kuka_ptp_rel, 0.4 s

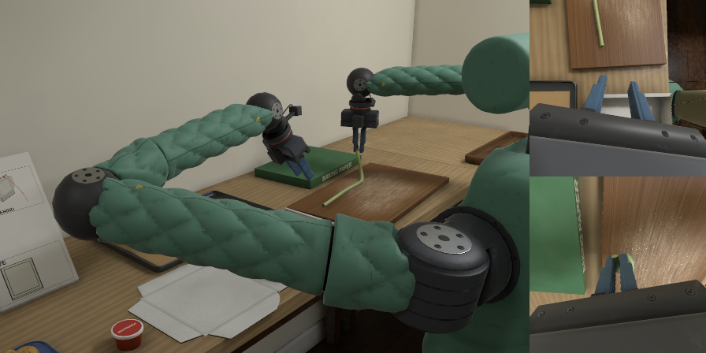R joints 119 57 -116 97 -76 87 -85, 794 -420 109, 0 -1 -100, -85 -52 0, 9. L joints 100 41 -86 118 -69 62 -17, 636 -27 157, -3 -57 -82, -100 6 0, 34. Torso joints 547. Camera -317 882 599, 73 -60 -32, -64 -77 -2

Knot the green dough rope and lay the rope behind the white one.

R: PTP_REL {A1 -1.31, A2 -6.49, A3 1.90, A4 1.05, A5 1.74, A6 -1.23, A7 -1.90}
R: GRIP(7.0)
L: PTP_REL {A1 0.06, A2 -0.05, A3 0.00, A4 0.06, A5 -0.04, A6 -0.01, A7 0.12}
